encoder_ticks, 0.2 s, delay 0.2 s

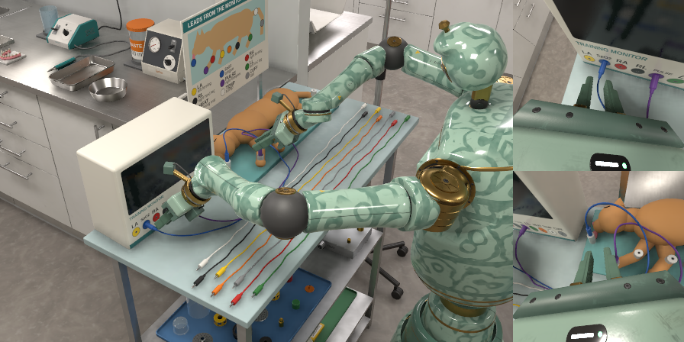R joints 109 10 -110 90 -151 64 63, 628 41 112, 74 23 -63, 34 -94 5, 21. L joints 112 52 -119 86 -138 61 -147, 662 413 78, 61 25 -75, 8 -96 -26, 21. Torso joints 311. Base. Camera -142 1184 1003, 46 -67 -58, -83 -55 -2
3283,2162,798,3068,335,2778,2765,21,3318,2642,694,3022,481,2742,371,21,311,0,0,2048

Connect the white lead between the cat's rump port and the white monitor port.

3408,2319,754,3212,594,2771,2470,21,3341,2628,683,3065,422,2888,519,21,312,0,0,2048
